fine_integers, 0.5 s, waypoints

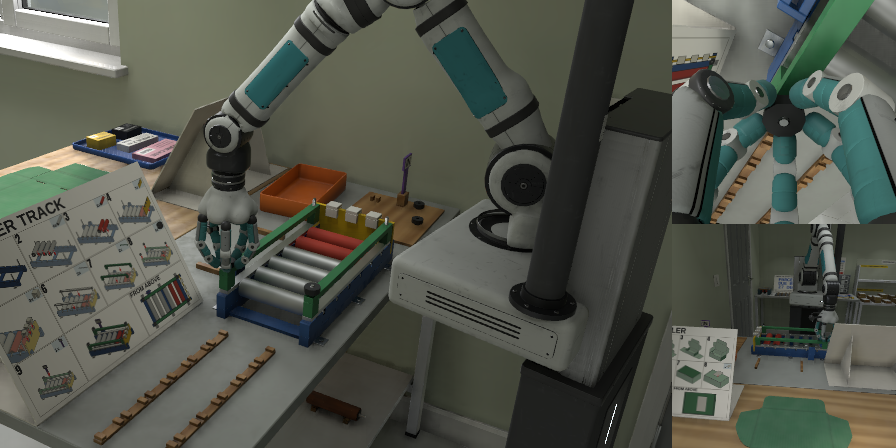R 533 175 118, 0 0 -100, -97 26 0, 27, tips 0 -22 147, 20 -7 147, 13 17 147, -12 17 147, -20 -6 147. Base. Camera -289 1046 756, 51 -75 -42, -81 -58 7
53259,17541,11845,-19088,24928,21,2694,0,-2227,14720,1980,-718,14720,1304,1691,14727,-1174,1716,14747,-1980,-621,14700,0,0,0

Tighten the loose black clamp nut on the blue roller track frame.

53262,17539,11779,-3982,31166,-18,710,0,1008,12530,-1924,718,11368,-1216,-1563,11458,1068,-1728,11267,1869,484,11459,-30,-10,-1
